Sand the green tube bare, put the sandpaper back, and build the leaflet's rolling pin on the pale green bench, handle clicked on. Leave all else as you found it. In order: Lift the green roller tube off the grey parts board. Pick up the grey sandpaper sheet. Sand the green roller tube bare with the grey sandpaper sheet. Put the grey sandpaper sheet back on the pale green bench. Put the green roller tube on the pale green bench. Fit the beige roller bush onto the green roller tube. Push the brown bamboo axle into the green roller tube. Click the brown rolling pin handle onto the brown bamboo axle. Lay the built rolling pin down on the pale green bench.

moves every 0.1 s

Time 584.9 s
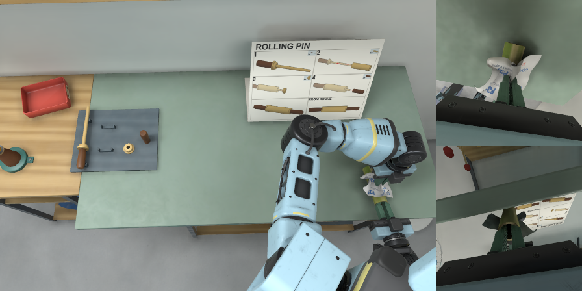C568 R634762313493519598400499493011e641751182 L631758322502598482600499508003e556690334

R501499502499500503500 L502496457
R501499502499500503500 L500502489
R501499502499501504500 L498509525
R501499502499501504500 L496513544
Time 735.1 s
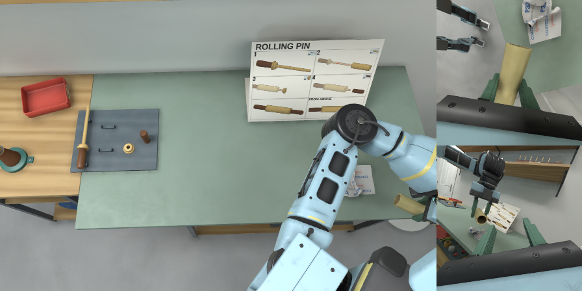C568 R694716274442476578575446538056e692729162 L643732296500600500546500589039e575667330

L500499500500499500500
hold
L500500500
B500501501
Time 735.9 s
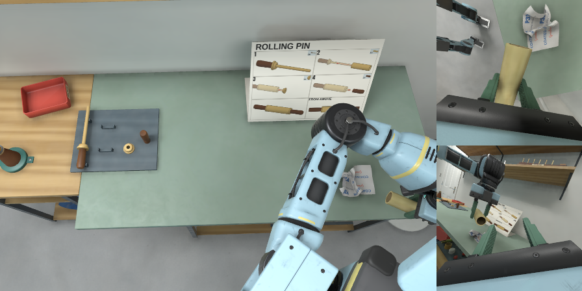C568 R688715279439475575573445541056e690729166 L635732300499600500542500591039e568667331

B490524532
B488527537
B486530542
B485533545
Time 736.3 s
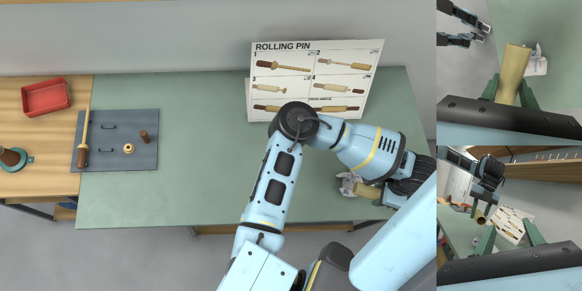C568 R666715294430475567568446549056e682729182 L611732309500600500531500595039e543667331

B484535548
B483536549
B483535549
B484534548
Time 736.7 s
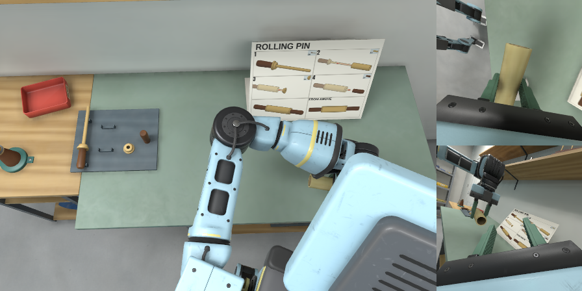C568 R635715309421475556560445559056e668729200 L579732315500600500517500599039e509667328

B485533546
B486531542
B487528539
B489525535
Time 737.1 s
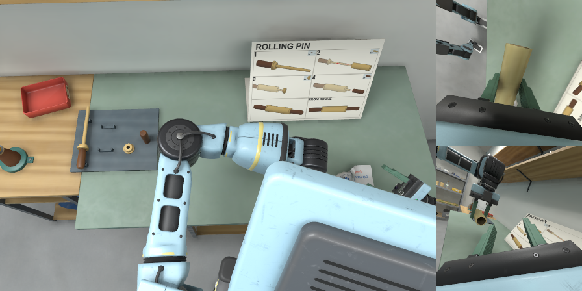C568 R608715318415475546552445566056e654729215 L552732317500600500504500600039e479667320

B491521528
B493516522
B496510514
B498505507
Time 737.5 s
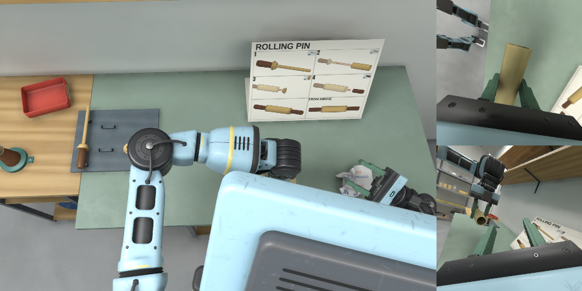C568 R596715321412475541548445569056e646729222 L539732317500600500498500600039e464667315

B500503504
B501505506
B502510511
B503516518
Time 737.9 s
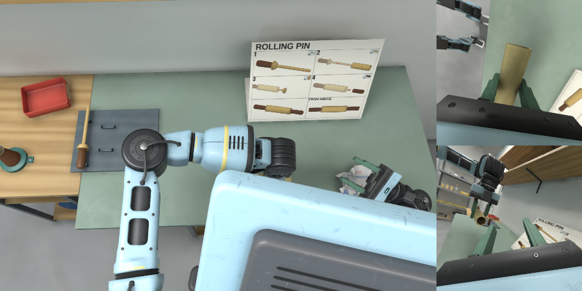C568 R591715324411475539546445570056e644729225 L534732318499600500496500600039e460667314

B505520524
B506524528
B506528533
B506532537
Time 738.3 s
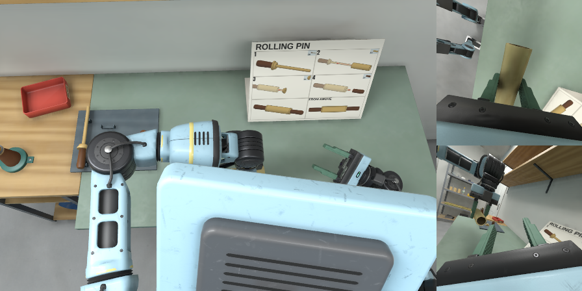C568 R573715332409475532541446573056e633729238 L518732322500600500488500599039e442667312

B507534539
B507536541
B507537543
B508537544
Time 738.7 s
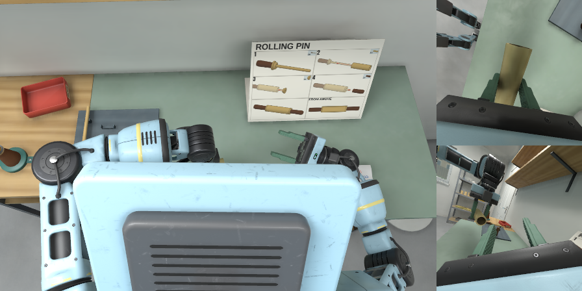C568 R539715344405475519530445578056e614729257 L485732326500600500474500597039e416667307

B508537543
B507536542
B507534540
B507531537
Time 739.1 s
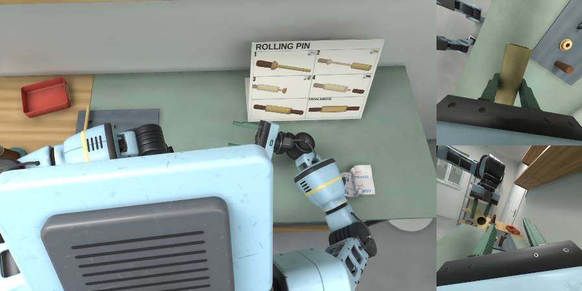C568 R511715349404475508521445581056e593729273 L460732326500600500464500593039e390667297

B506528533
B505525529
B504521524
B504516519
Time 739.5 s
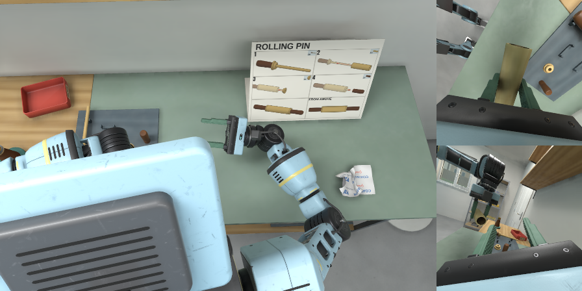C568 R487715351403475498513445583056e577729283 L438732323500600500455500589039e372667289

B503511513
B502506508
hold
hold
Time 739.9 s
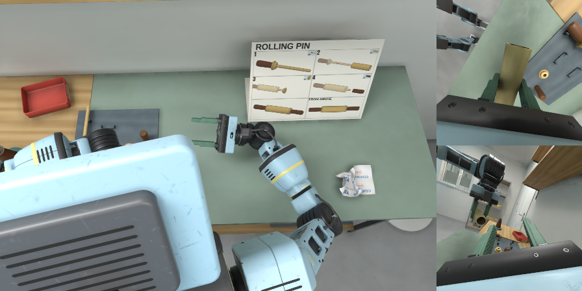C568 R482715352403475497511445583056e572729286 L433732322500600500453500588039e367667286

hold
hold
hold
L506508500
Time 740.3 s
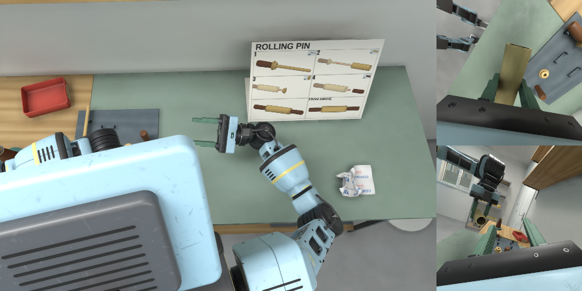C568 R482715352403475497511445583056e572729286 L434732322500600500453500588039e367667286

L513517500
L522529499
L529537499
L533544499
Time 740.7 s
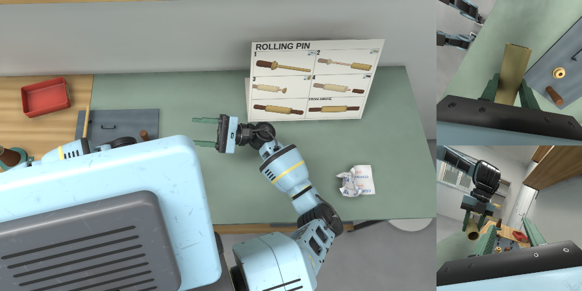C568 R482715352403475497511445583056e572729286 L444746322499600499453500588039e375674290

L533544500e532525508
L531543499e531524506
L527539499e528523503
L518533499e520520501
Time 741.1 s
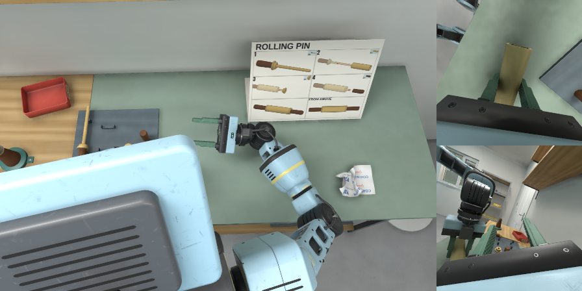C568 R482715352403475497511445583056e572729286 L456764322499600499453500588039e389685292

L510525500
L504517500
L501510500501500499523
L499505500
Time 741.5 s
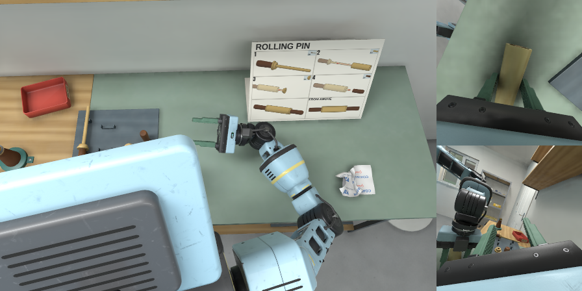C568 R482715352403475497511445583056e572729286 L458771322500600500453500588054e392690292

L499502500500500500500
hold
L500498500
L500491500
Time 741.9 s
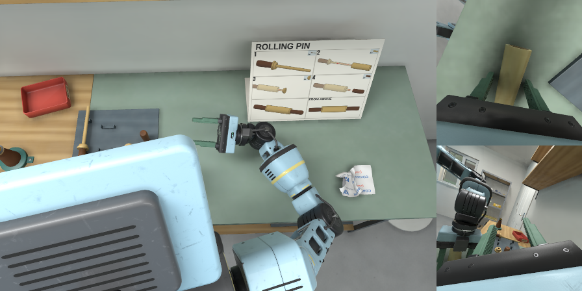C568 R482715352403475497511445583056e572729286 L458770322500600500453500588062e392690292

L500482500
L499470501500500500497
L495461504500500500497
L487463513500499500500e488477501
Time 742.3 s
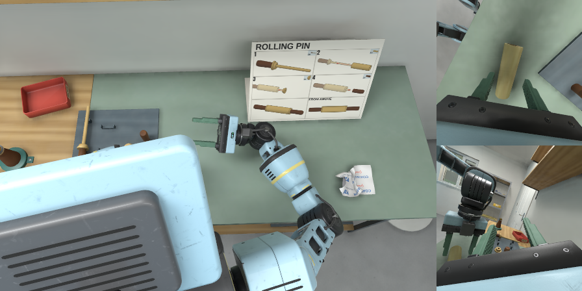C568 R482715352403475497511445583056e572729286 L456756323500600501453500588059e389684293

L478472521e487481500
L470481529499498500500e486487498
L465486534e486492498
L464488536500498500500e489493498
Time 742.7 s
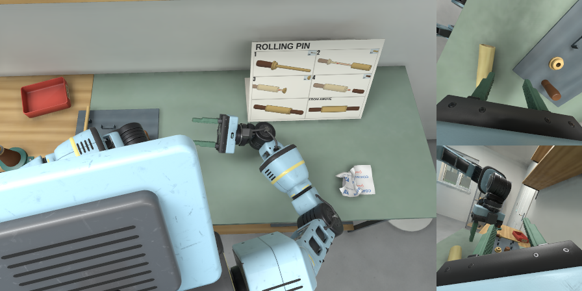C568 R482715352403475497511446583056e572729286 L443748336500600500451500587059e383677292

L464488536500498500500e492494498
L464487537501498500500e495494499
L464489535501498500500e499496500
L467493532500498500500e503498501
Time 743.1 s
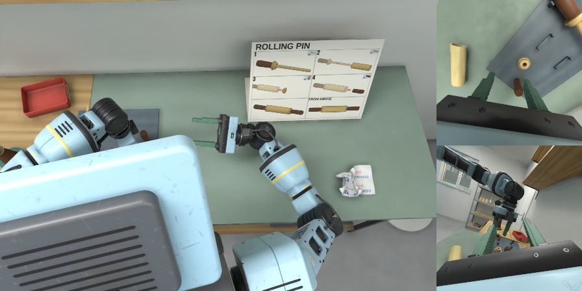C568 R482715352403475497511445583056e572729286 L429744350500600500448500586059e381675292

L472496528500498500500
L482504518
L491506510501499501500
hold
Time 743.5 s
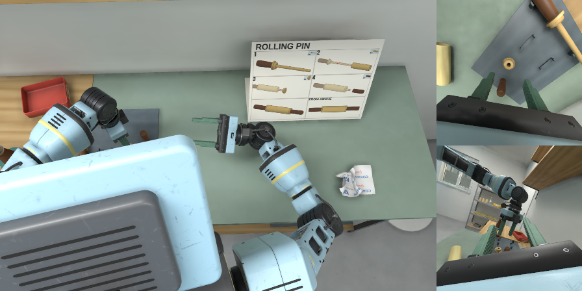C568 R482715352403475497511445583056e572729286 L420745358500600500446500584059e383676292

L499501501
hold
hold
L500507499500500500493
L500515499
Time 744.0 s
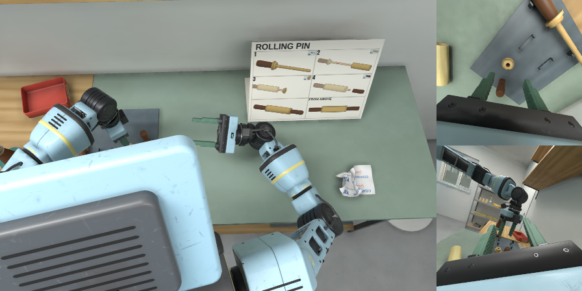C568 R482715352403475497511445583056e572729286 L420745358500600500446500584059e384677292

L500526499
L500534499
L500537498
L500534499
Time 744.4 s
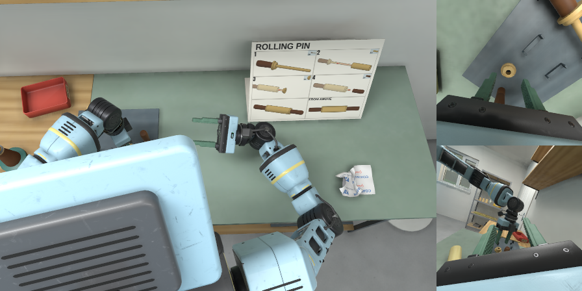C568 R482715352403475497511445583056e572729286 L420759358500600500447500585052e386685292

L500527499
L500520499e506508500
L500512500
L500507500
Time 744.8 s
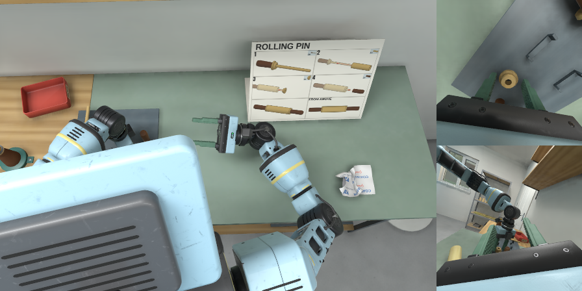C568 R482715352403475497511445583056e572729286 L420768357500600500447500585052e389689292

hold
hold
hold
L500500500500500500460
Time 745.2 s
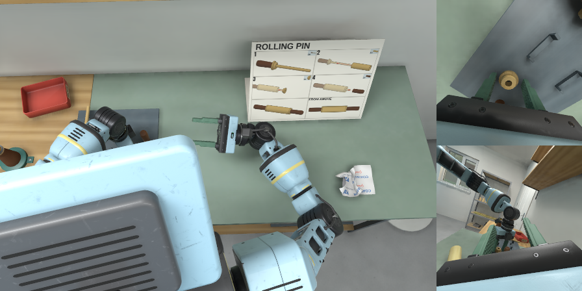C568 R482715352403475497511445583056e572729286 L420769357500600500447500585051e389690291

L500500500500500500460
L500500500500500500460
L500500500500500500490
L500500500500500500490
L500500500500500500490
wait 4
L500491500
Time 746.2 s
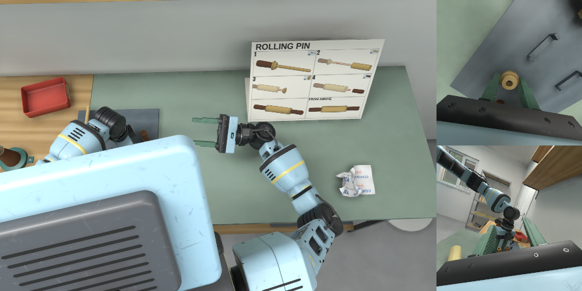C568 R482715352403475497511445583056e572729286 L420769357500600500447500585038e389690291

L500482500
L501471499500499497500
L502466497500498494500
R497500500 L503468496500497490500
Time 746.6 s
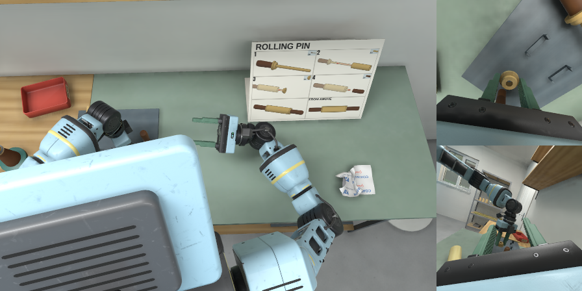C568 R482715352403475497511445583056e572729286 L421758357504600501445502584038e383684291

R495501499501499500500 L504475493500496487500e474491492
R491501499501499501500 L505478492500495484500
R487501499502498501500 L506478493501494483500
R482502498503498502500 L506480492500494482500
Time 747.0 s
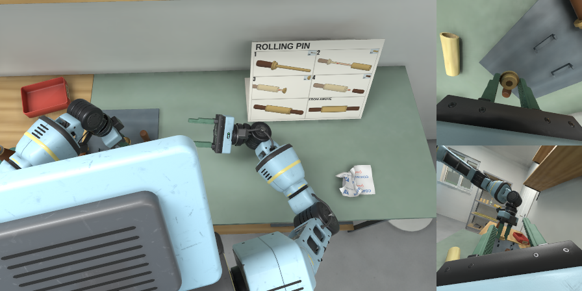C568 R478716351404474494510444582056e569730287 L423747354525597503441513579038e371682287

R480501498503497502500 L506479493500495482500
R477502497503497502500 L506479493501495483500
R475502498504497502500 L506479493501494483500
R475503497503497502500 L505480493500494483500
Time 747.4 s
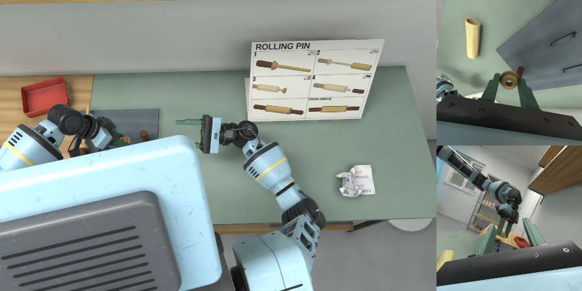C568 R469717350405471489509440580056e560733290 L426738351549587507439528575038e361685280

R476502497503497502500 L504480494500495482500e481507485
R476503497504496502500 L505481494501495482500
R475503497504496502500 L505481494501494483500
R475501498504497502500 L504480494501494483500
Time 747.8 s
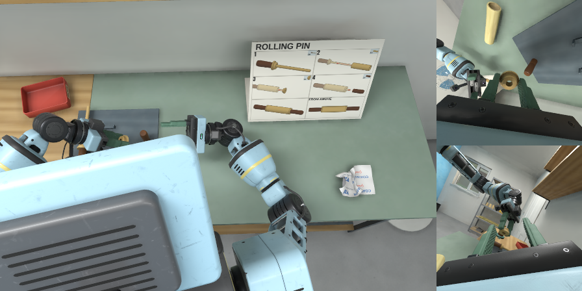C568 R458718349407469482507436577056e551734294 L428730348568572513442542570038e354689273

R475503497503497502500 L504480494501494482500
R476503498503497502500 L503481495501495482500
R479502498503497502500 L503481495500495483500
R482501498503498502500 L503481495500495483500
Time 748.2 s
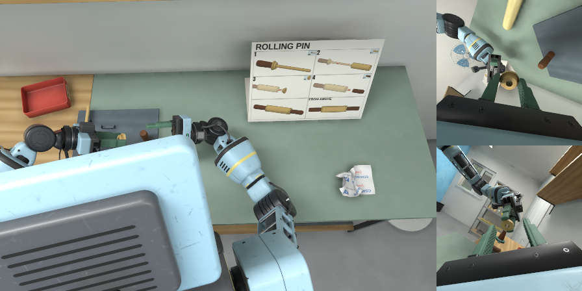C568 R448719348409467476505433574056e541735297 L429721346583552520449555566038e349695266

R486502498502498501500 L503482495501495484500
R490502499501498501500 L502486496501495487500
R494501500 L501490497500497491500
R497500500501500500500 L501495499
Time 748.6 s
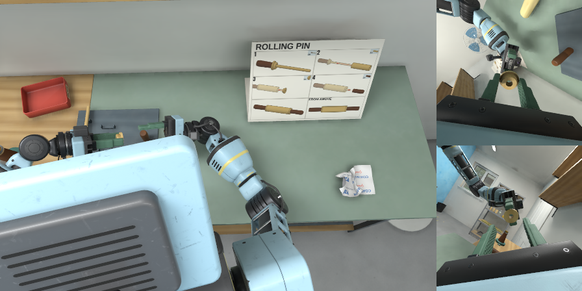C568 R443720347410465473505432573056e536734299 L430715344590535526456564563038e347701261

R499500500 L500498500
hold
hold
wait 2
L501501500
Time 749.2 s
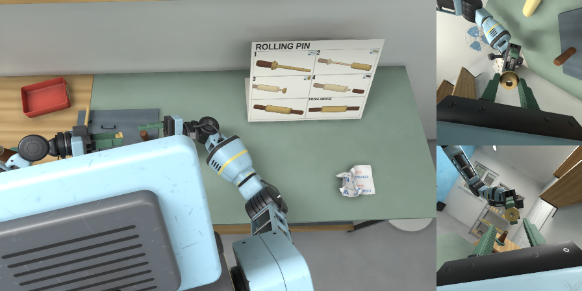C568 R443720347410466473505431572056e536734299 L430715344590534526457564563038e347701261

hold
hold
hold
R496497499
R490495498
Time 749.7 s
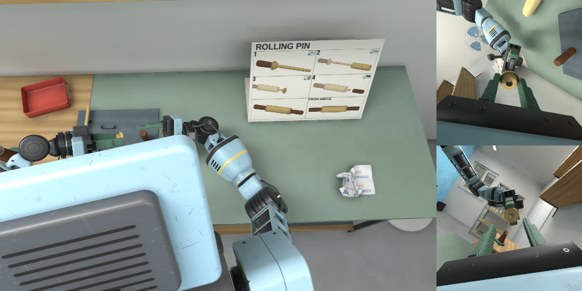C568 R442719347410466473505431572056e536734299 L431715344590534526457564563038e347701261

R483491497
R478490496
R478490496
R482492497
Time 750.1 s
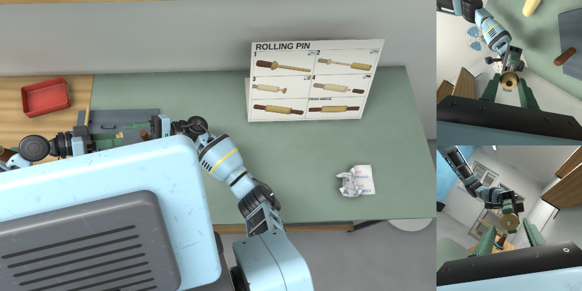C568 R434715346410466473504431572056e531734300 L430715344590534526457564563038e347701261

R488494498
R493497498
hold
hold
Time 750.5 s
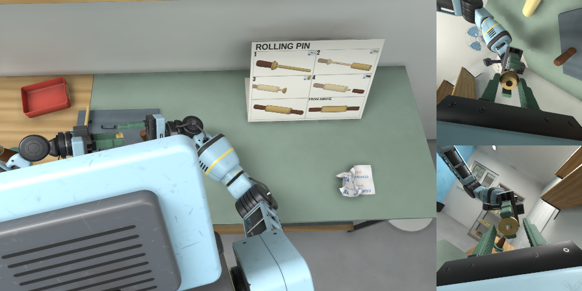C568 R430714345410466473505431572056e529733300 L431715344590534526457564563038e347701261

R500500500500500500460
R500500500500500500460
R500500500500500500460
R500500500500500500460
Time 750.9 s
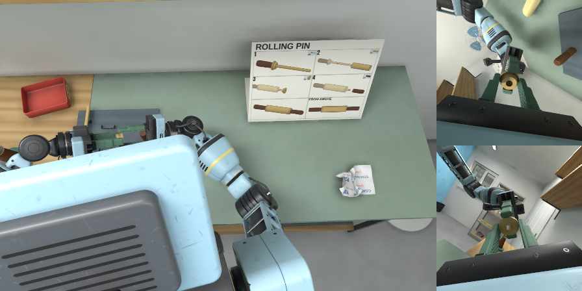C568 R430714345410466473504431572038e529733300 L431715344590534527457564563038e347701261

hold
hold
L500500500500500500514
hold
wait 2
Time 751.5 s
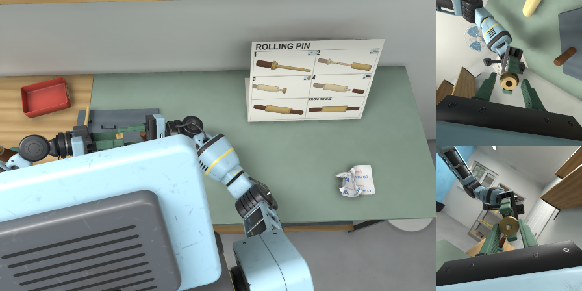C568 R430713345410466473505431572038e529733300 L431715344590534527457564563052e347701261

L490496497e493495494
L471489491e484490485
R500501499501499499500 L465489491500499501500e483489483
R501502498503498497500 L477497496498498503500
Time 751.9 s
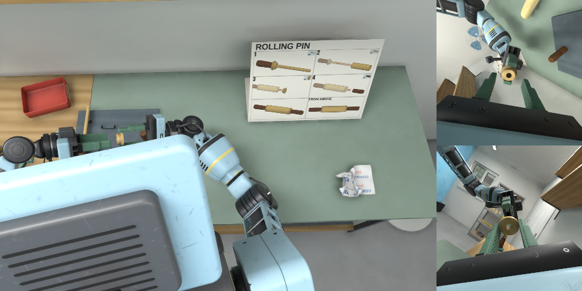C568 R430714345410467473504431572038e529733301 L421712341590535527456564563052e342698256

R503502498507497495500 L489505502495497507500
R506503499510495493500 L489511505493496511500
R507503498513493491500 L485513506492494513500
R507504496514492490500 L483515505491493514500
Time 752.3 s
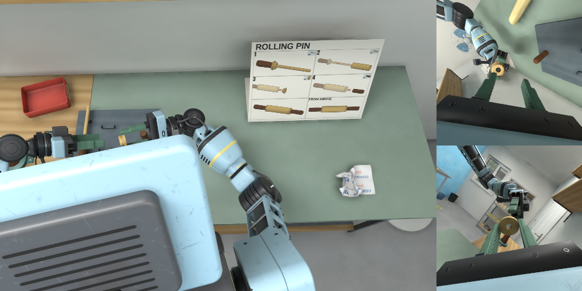C568 R432715344409480463492422561038e531729306 L415716343582550529443562554052e340692256

R507504496514493490500 L483514505491493514500
R508505497514493490500 L483514505491494515500
R508505498514492490500e508480517 L483514505490494515500
R509504499514492489500e507479517 L482514505490493515500
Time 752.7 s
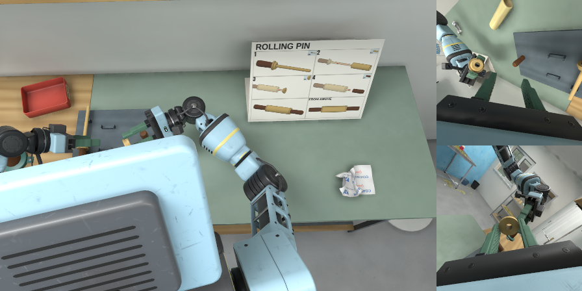C568 R435717343413503451474413542038e535721313 L408722345566570528426555539052e340685260

R509504498513493489500e505481514 L482514505491493515500
R508504498513493490500 L482512504491493515500
R508505498514493490500 L481513504491493514500
R509505499514493490500 L481514504491494514500
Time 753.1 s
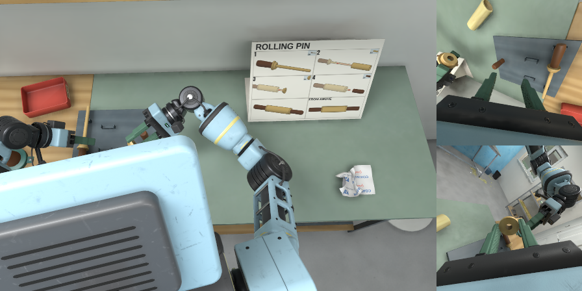C568 R439719342421526445457412520038e536713318 L399727346547585523412542523052e343679264

R509504499514492490500 L481513504491494515500
R509503499514492490500 L482512504491493515500
R509503500514493490500 L482512503491493515500e513488515
R510504500514493490500 L481511503491493515500e514489516
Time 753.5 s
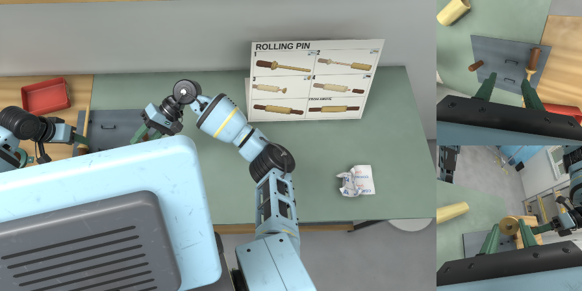C568 R443720341433549445443418496038e537706322 L391733348525596514403524510052e347675270

R510504500513493490500 L482511504491493514500e515492516
R509505500513493490500 L482514503491494514500
R509502501514492490500 L485516503493495512500
R510502501514492490500 L489522502495496508500
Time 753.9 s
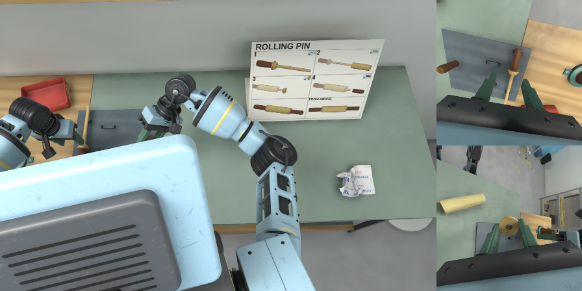C568 R447722341447569450433430474038e537700325 L384738349505600503400505499052e354673277

R510503500514493489500 L494526500497498505500
R509503501514493490500 L498522500
R509502502514493490500 L500515500
R510503502514493490500 L500507500
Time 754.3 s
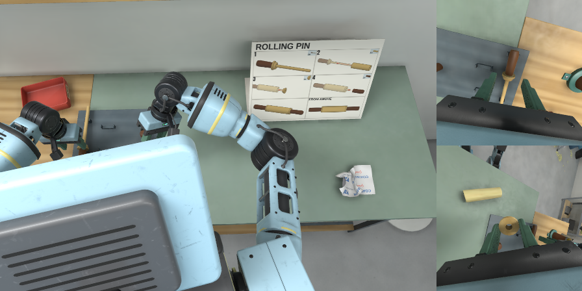C568 R451723342464585462428449454038e537694327 L382748349500600500400500497052e357677279

R510502501514493490500
R511502502513492490500
R510501502513492490500 L500500500
R509501502514493490500
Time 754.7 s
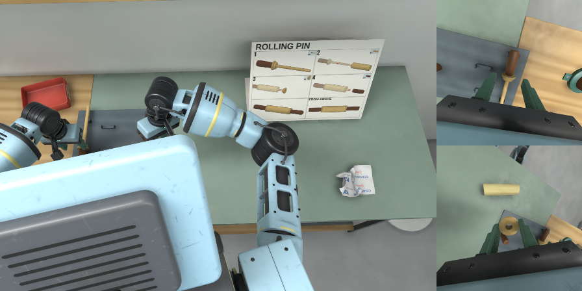C568 R456724343481596477428471437038e536689329 L382748349500600500400500497052e357677279

R509501502514493490500
R510501502513493490500
R508500502511494491500
R505500502508496494500e498488502
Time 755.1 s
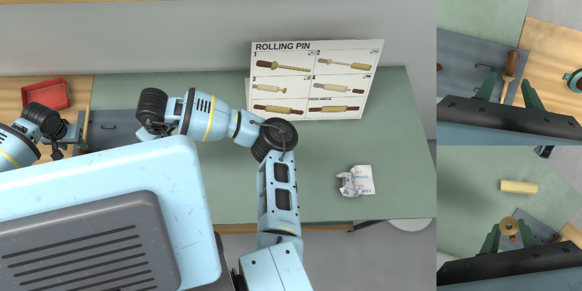C568 R460724344497600496432494427038e535685330 L382748349500600500400500497052e357677279

R503500501505497496500e500489501
R502500501
hold
hold
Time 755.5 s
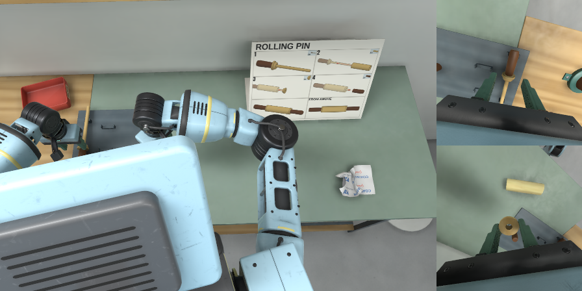C568 R460724344500600500434500425038e535682330 L382748349500600500400500497052e357677279

hold
hold
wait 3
L499507501500500500496
L499517501
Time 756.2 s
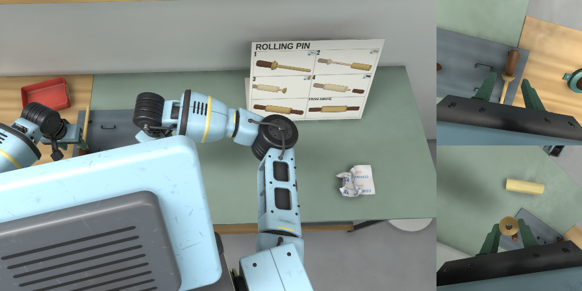C568 R460724344500600500434500425038e535682330 L382749350500600500400500497048e357678279

L499529501
L498535501
L499535501
L499529500e508512503
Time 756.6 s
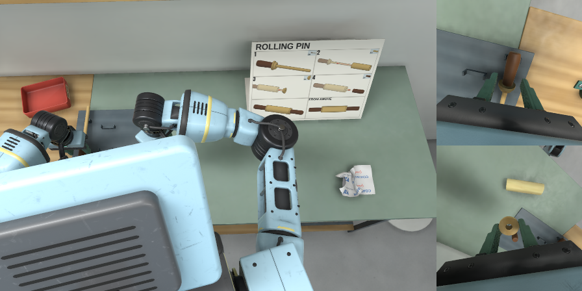C568 R460725344500600500434500425038e535682330 L381763350500600500400500497048e361686280

L500518500
L500510501
L500505500
L500502500
